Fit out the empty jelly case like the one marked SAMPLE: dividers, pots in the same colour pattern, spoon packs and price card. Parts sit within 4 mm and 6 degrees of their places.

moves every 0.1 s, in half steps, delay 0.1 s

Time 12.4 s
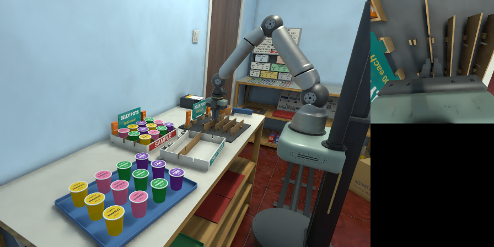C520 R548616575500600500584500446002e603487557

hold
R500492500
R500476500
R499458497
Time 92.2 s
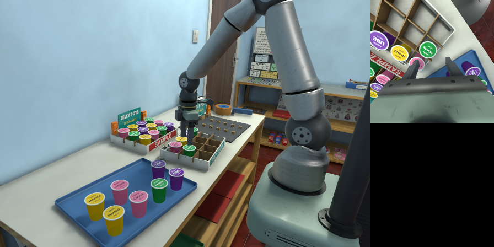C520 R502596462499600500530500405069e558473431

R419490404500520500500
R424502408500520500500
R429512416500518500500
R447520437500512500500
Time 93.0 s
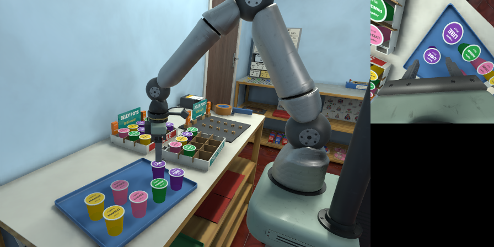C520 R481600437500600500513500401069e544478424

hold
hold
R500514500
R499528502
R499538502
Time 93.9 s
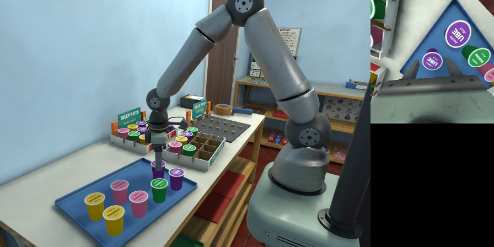C520 R481610437500600500513500401069e538482426

R500504500
hold
hold
R500500500498500499471
hold
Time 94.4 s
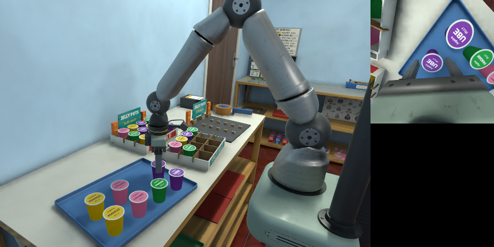C520 R481611437500600500513500401068e538482426

hold
hold
R500498500
R500484500
R500468500
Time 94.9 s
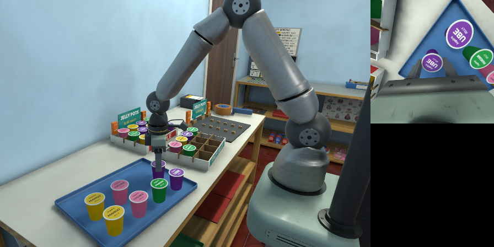C520 R481610437500600499513499401053e539481426

R503448504
R508434511
R524426533500494500500
R538426553500488500500
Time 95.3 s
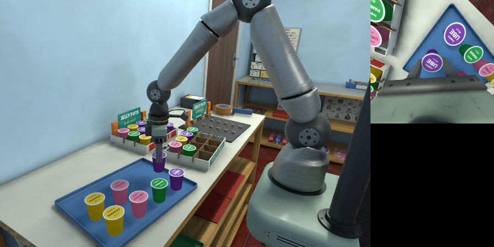C520 R483598439500600500514500401053e548476425

R553442575500488500500
R563464587500486500500
R567482593500486500500
R568494594501486498500
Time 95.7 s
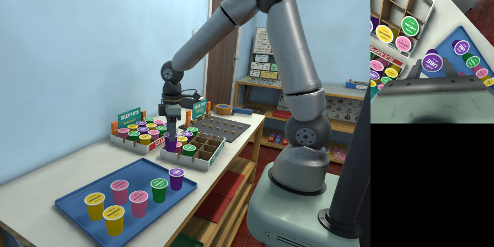C520 R495587456499600499524499403053e560471428

R569502597501486498500
R568504594500486500500
R560510583500490500500
R549516571502492501500
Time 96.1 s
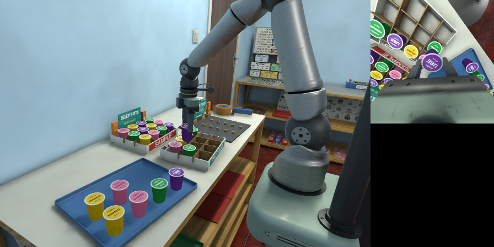C520 R510588477500600499534499406053e564472434

R532524543
R513528518
R503518504501500498500
hold
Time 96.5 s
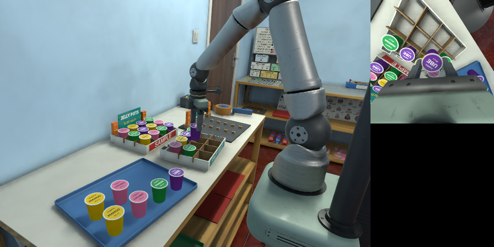C520 R515593485500600500537500407053e563473438

hold
hold
R498516499
R498534499
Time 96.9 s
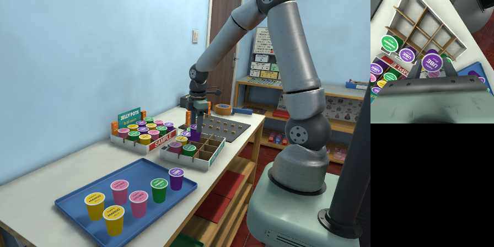C520 R516593485500600500537500407053e563474439

R499550502
R500556500
R500550500
R500538500
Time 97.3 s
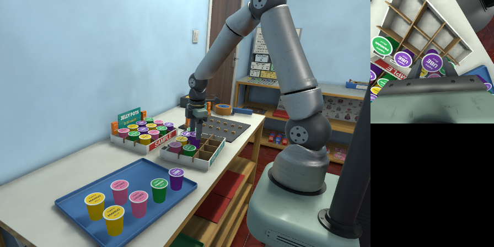C520 R515604485500600500537500407053e557478445

R500528500
R500522500
hold
R500502500
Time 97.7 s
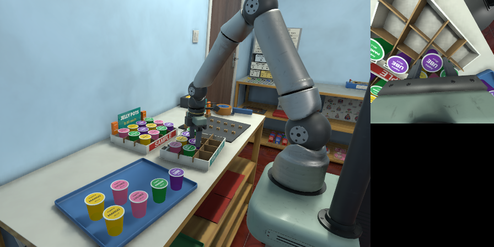C520 R515610485500600500537500407053e555480447

hold
hold
R500500500
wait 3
R500500500500500500516
hold
hold
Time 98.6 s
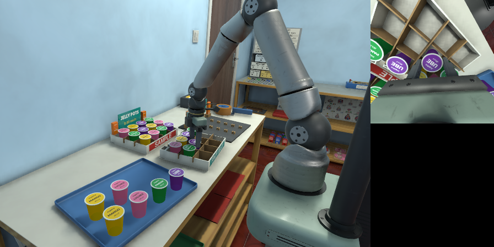C520 R515610485500600500537500407069e555480447

hold
R500494500
R500480500
R497462496
R489448486
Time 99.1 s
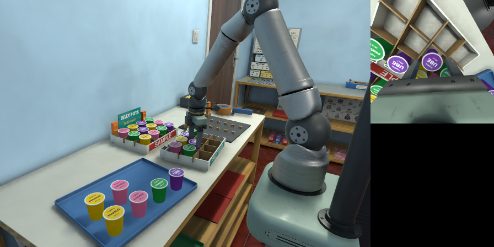C520 R515607485500600500537500407069e557478445

R476444467500502500500
R455450438500504500500
R438464416500506500500
R430480405500506500500
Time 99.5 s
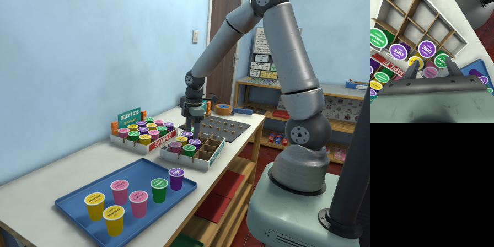C520 R508596475500600500535500406069e559473435

R428490404498508499500
R426498403498508499500
R426500403500508500500
R427500401500508500500
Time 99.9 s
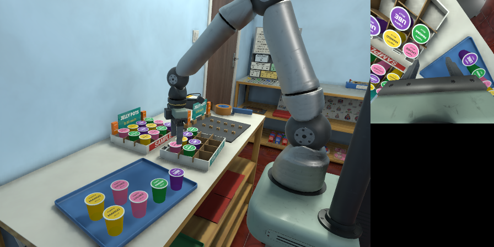C520 R492594453500600500529500404069e553474428

R427500401499508502500
R428500404499506502500
R428500404500506500500
R427500401500508500500
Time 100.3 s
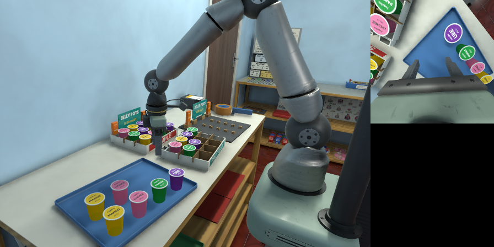C520 R476594432500600500524500403069e543478421

R427500401499508502500
R427500401499508502500
R426502403500508500500
R426504403500506500500
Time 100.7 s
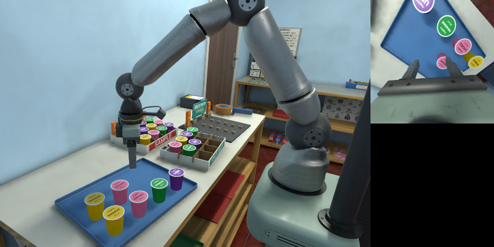C520 R460594410500600500517500402069e532484413

R430506405499506502500
R436512415
R451518434500502500500
R472526463
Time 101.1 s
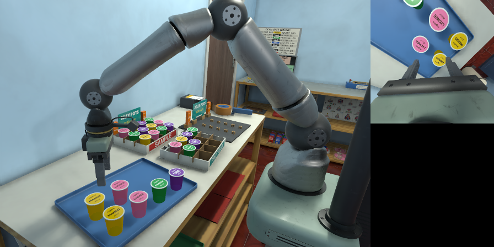C520 R446596390500600500514500401069e522493404

R489526486
R497516496
R500504500499500502500
R500500500
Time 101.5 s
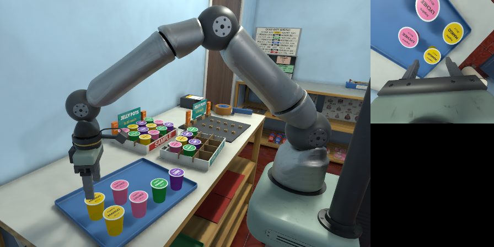C520 R443600387500600500513500401069e519496403

hold
R500506500
R500518500
R499530502
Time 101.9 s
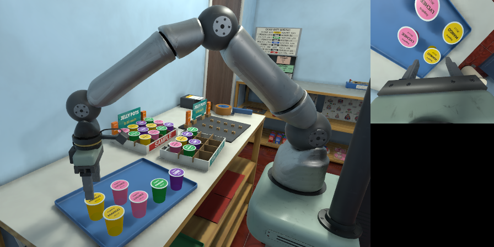C520 R443601387500600500513500401069e519496403

R500538500
R500536500
R500530500
R500520500
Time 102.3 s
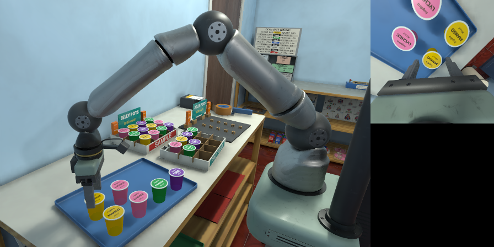C520 R443609387500600500513500401069e516500403

R500510500
hold
R500500500
hold
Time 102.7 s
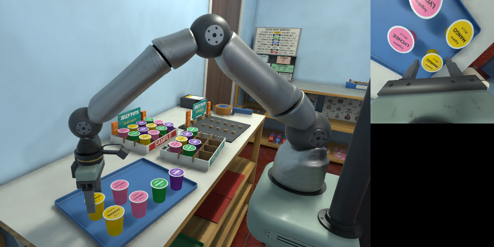C520 R443611387500600500513500401069e516500403

R500500500500500500471
hold
hold
hold
R500492500
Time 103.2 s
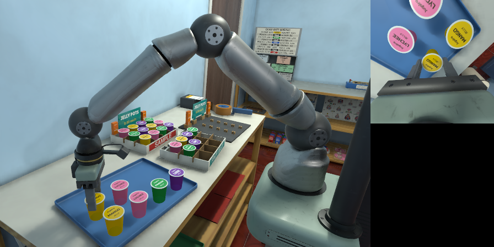C520 R443611387500600500513500401053e516500403

R500476500
R502456501
R503432504
R510418516
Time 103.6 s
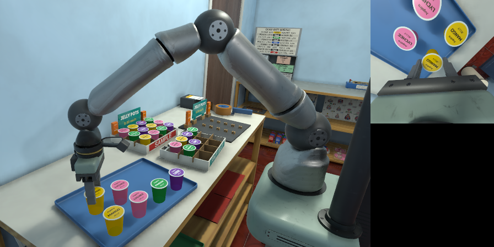C520 R443602387500600500513500401053e519496403

R528412542
R548426568
R564458590500496500500
R572488600501492498500
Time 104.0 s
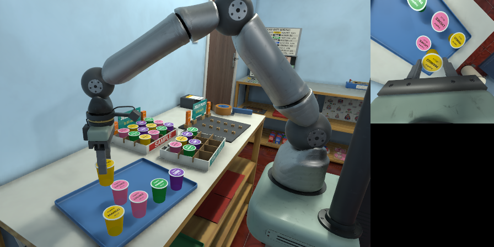C520 R453587401499600500515500401053e532484410

R574500606499492497500
R575500607498494499500
R575500607500494500500
R574500604503492499500
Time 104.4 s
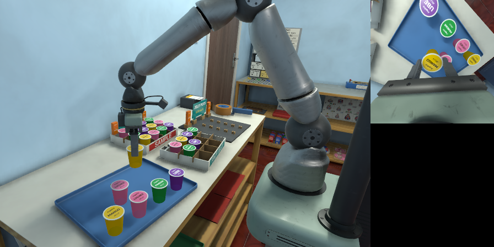C520 R469587425499600499520499402053e544477419

R574500606501492498500
R575500607500492500500
R576500605500492500500
R574498604501494498500
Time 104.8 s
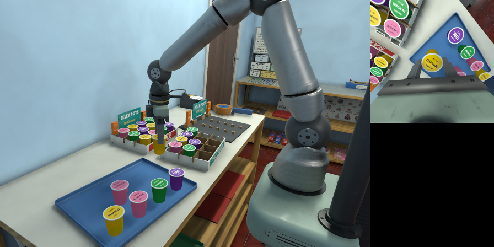C520 R486587448499600499526500404053e554473425

R574498606501494498500
R575500607500492500500
R574500606500492500500
R574500604501494498500
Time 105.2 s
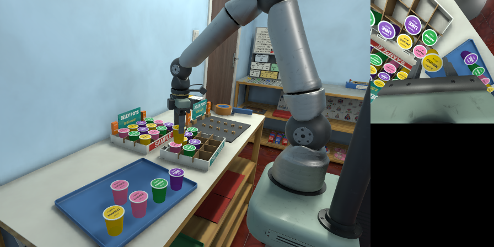C520 R502587471500600499532499405053e561472432

R574500604501494498500
R572502600500492500500
R566508595
R553518575502498501500
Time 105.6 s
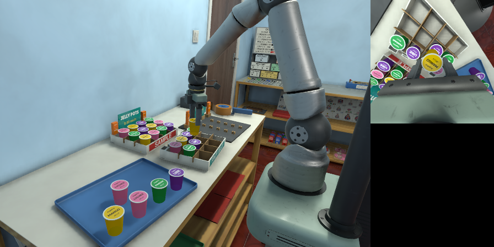C520 R518588494500600499536499407053e564473440

R530530542
R511530514
R501518503
R500504500
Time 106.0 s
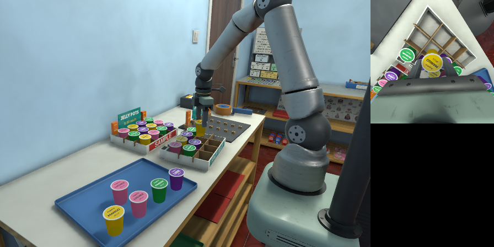C520 R522593499500600500536500407053e564476445

hold
hold
R498514499
R498532499
R500550500
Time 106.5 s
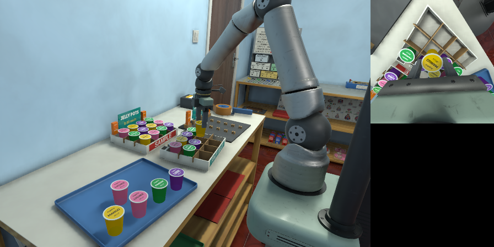C520 R522596499500600500536500407053e562477446

R500556500500498500500
R500550500
R500540500
R500528500
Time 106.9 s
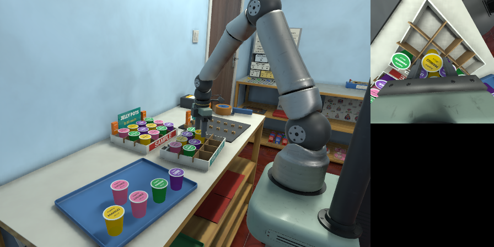C520 R522607499500600500537500407053e558481452

R500520500
hold
R501502498
hold
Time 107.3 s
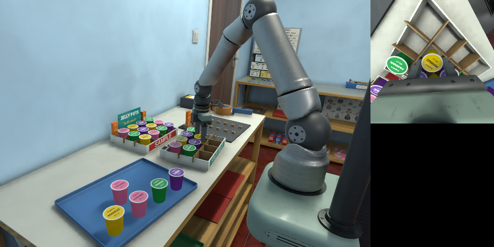C520 R522610499500600500537500407053e557482453

hold
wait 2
R500502500500500500516
hold
hold
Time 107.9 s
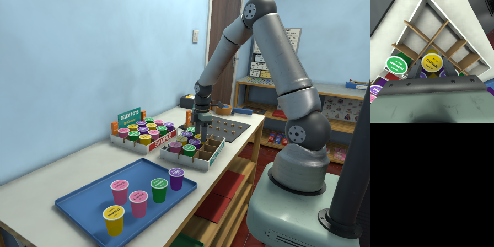C520 R522610499500600500537500407069e557482453

hold
R500490500
R500472500
R495454493
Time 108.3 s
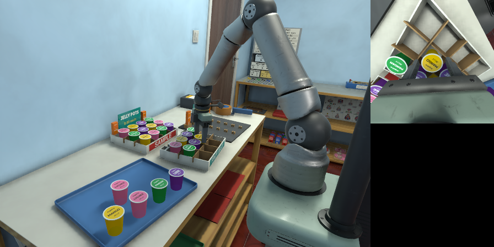C520 R522609499500600500537500407069e558481452

R483440480500502500500
R468442454
R448456423500506500500
R433472404498508499500
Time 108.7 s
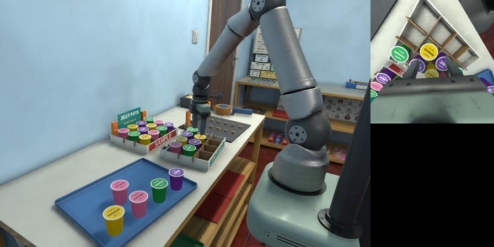C520 R517597492500600500536500407069e560475441

R427486397498508499500
R428494395500508500500
R427498392500508500500
R426500394500508500500
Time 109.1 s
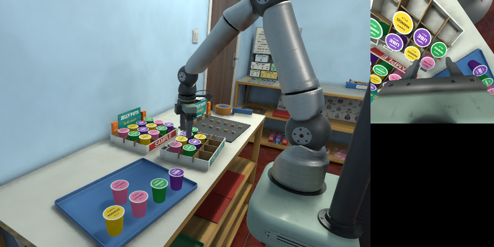C520 R501594469500600500530500405069e556474432

R426500396500508500500
R426500394500508500500
R426500394497508501500e459510461
R426500394497510501500e458514460
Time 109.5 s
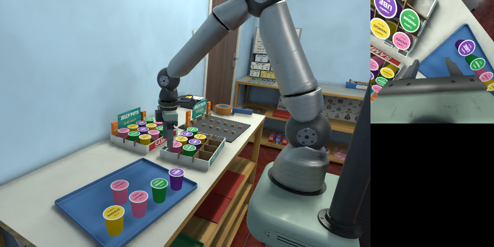C520 R485594445500600500524500403069e548475424

R426500394500510500500
R428502395500508500500
R428504395500508500500
R430506401499506502500
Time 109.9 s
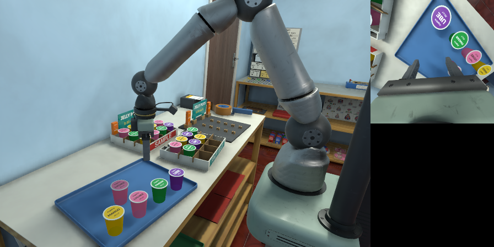C520 R469594422501600500517500401069e538480415

R437512409499504502500
R452520432
R475528462500502500500
R491526486
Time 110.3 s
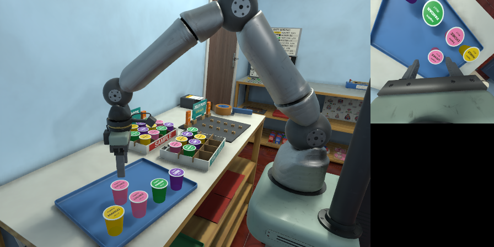C520 R457598405500600500514500401069e529486409

hold
hold
R500500500
hold
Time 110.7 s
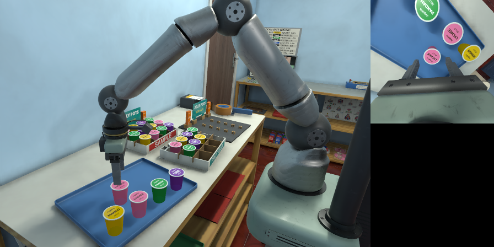C520 R456600404500600500513500401069e528487409

R500508500
R499520502
R497532501
R500538500
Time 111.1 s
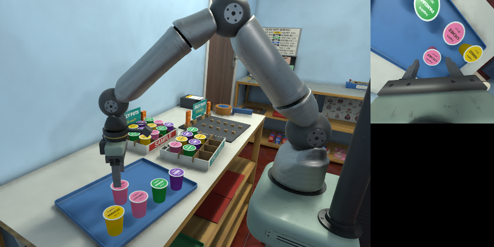C520 R456604404500600500513500401069e526489409

R500536500
R500530500
R500518500
hold
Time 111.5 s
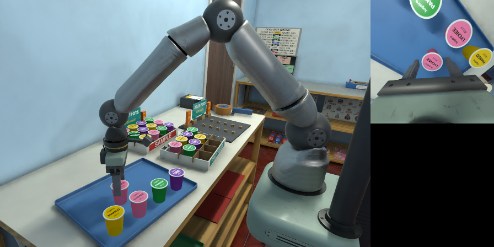C520 R456611404500600500513500401069e523492409

hold
hold
R500500500500500500471
hold
hold
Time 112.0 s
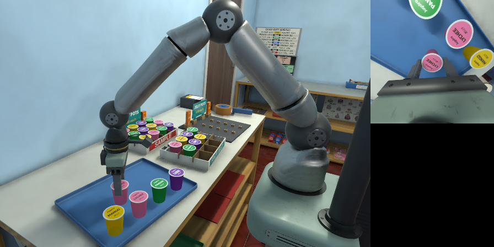C520 R456611404500600500513500401053e523492409

hold
R500492500
R500476500
R501454503
R505434507
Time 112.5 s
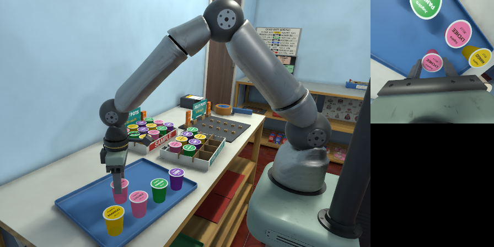C520 R456607404500600500513500401053e526489409

R517424527500498500500
R535422554500496500500
R551436576500494500500
R561458590500494500500
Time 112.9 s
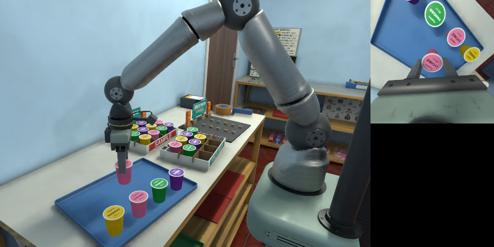C520 R461591412500600500515500401053e538480414

R566478599500494500500
R566490602501494498500
R566498602501492498500
R568500603500492500500
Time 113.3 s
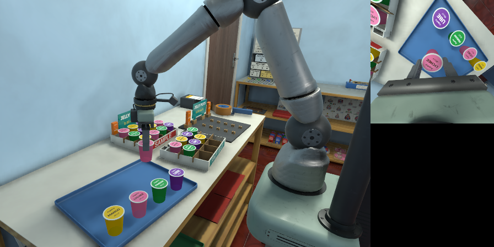C520 R476587434500600500520500402053e549475421

R568500603500494500500
R566500602501494498500
R566500602501494498500
R568500603500494500500
